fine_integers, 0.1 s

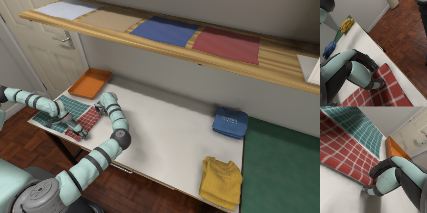R 625 -5 822, 1 2 -100, 25 97 3, 31, tips 13 18 105, 18 61 105, 3 61 105. L 432 0 820, 0 0 -100, 1 100 0, 31, tips 13 -18 104, 18 -61 105, 3 -61 105. Base. Camera 119 -574 1641, 64 22 -74, 37 -93 5
62453,-515,82207,3897,31121,401,3057,1254,1783,10458,1779,6087,10521,300,6114,10539,43245,31,81994,125,31413,-72,3081,1296,-1765,10440,1796,-6088,10518,340,-6124,10508,0,0,0

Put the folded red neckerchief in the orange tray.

62477,-575,81632,3905,31115,394,3059,1292,1753,10441,1782,6093,10519,381,6193,10541,43151,-14,81448,123,31412,-74,3128,1275,-1751,10498,1799,-6081,10520,326,-6197,10539,3,18,2
